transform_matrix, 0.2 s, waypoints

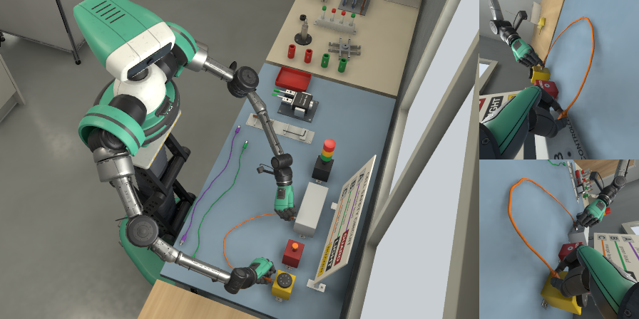R 568 -284 48, 51 4 -86, -7 100 0, 0, tips 17 36 124, 16 58 126, 7 45 63, -10 43 55, -22 42 50. L 567 -18 48, 52 -2 -85, 5 100 0, 0, tips 17 -37 124, 17 -59 126, 7 -45 62, -10 -44 56, -22 -42 50. Base. Camera 672 -909 1681, -19 54 -82, 93 36 2
right matrix: -0.858 -0.071 0.508 0.568 -0.060 0.997 0.037 -0.284 -0.510 0.001 -0.860 0.048; gripper: 0.000; thumb: 0.017 0.036 0.124; index: 0.016 0.058 0.126; middle: 0.007 0.045 0.063; ring: -0.010 0.043 0.055; little: -0.022 0.042 0.050
left matrix: -0.853 0.045 0.519 0.567 0.040 0.999 -0.021 -0.018 -0.520 0.003 -0.854 0.048; gripper: 0.000; thumb: 0.017 -0.037 0.124; index: 0.017 -0.059 0.126; middle: 0.007 -0.045 0.062; ring: -0.010 -0.044 0.056; little: -0.022 -0.042 0.050
base: 0.000 0.000 0.000

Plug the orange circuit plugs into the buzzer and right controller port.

right matrix: -0.856 -0.064 0.513 0.564 -0.055 0.998 0.031 -0.285 -0.514 -0.001 -0.858 0.050; thumb: 0.020 0.071 0.106; index: 0.023 0.024 0.107; little: -0.021 0.041 0.051
left matrix: -0.850 0.037 0.525 0.565 0.033 0.999 -0.017 -0.018 -0.526 0.003 -0.851 0.047; thumb: 0.019 -0.070 0.107; index: 0.023 -0.024 0.107; ring: -0.011 -0.043 0.055
